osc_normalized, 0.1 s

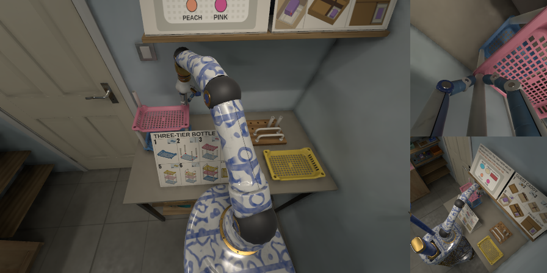R 677 143 246, 16 4 -99, -14 99 2, 15, tips 0 -14 147, 15 8 147, -13 8 146. Base. Camera 13 140 787, 59 -9 -80, -15 -99 0

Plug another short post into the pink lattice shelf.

[0.001, 0.000, -0.015, 0.000, 0.000, 0.000, 0.99, 0.000, 0.000, 0.000, 0.000, 0.000, 0.000, 0.000, 0.000, 0.000, 0.000, 0.000, 0.000]
